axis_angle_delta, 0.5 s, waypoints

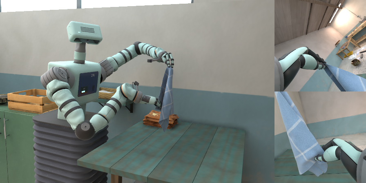R 510 56 1029, 30 78 -55, 95 -32 7, 0, tips 13 34 106, 18 43 106, 4 40 107. L 541 125 1239, 46 -54 -70, -46 53 -71, 0, tips 12 -36 105, 20 -41 105, 3 -40 107. Base. Camera 935 -1215 1324, -39 90 -16, 91 40 3

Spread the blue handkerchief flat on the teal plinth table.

right position: 3.0 -2.8 0.8; rotation: -0.95 -0.05 0.31 14.9; thumb: 0.1 1.3 -0.5; index: -0.1 -0.9 -0.4; middle: 0.0 -0.5 -0.2
left position: 2.1 2.4 -2.1; rotation: 0.21 0.25 0.95 14.6; thumb: 0.2 -1.4 -0.5; index: -0.2 0.8 -0.3; middle: 0.1 0.5 -0.3
base: 0.0 0.0 0.0
